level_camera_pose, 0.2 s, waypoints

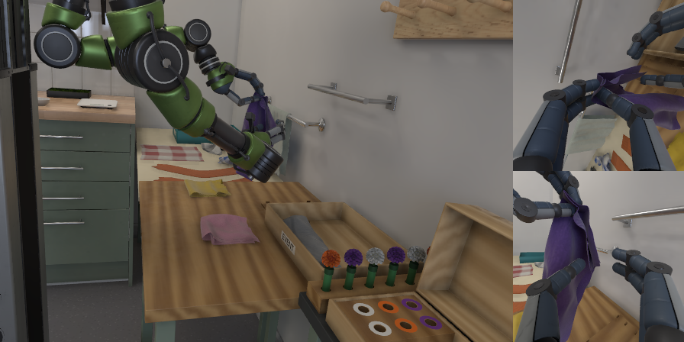R 55 197 1129, 36 -25 90, 89 -20 -41, 40, tips 0 -29 145, 12 28 147, -12 28 147. L 17 118 1179, 91 36 18, -28 89 -36, 0, tips 0 5 143, 12 -7 145, -12 -6 144. Camera 455, 3 28 96, 99 -10 0
R514549532536475590589480459040t500500500i500500500m500500500 L504530545591536518472589464000t500500500i500500500m500500500

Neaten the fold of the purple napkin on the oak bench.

R514549534536475590589480459034t500502500i500497500m500497500 Lt500490495i500509496m500508496
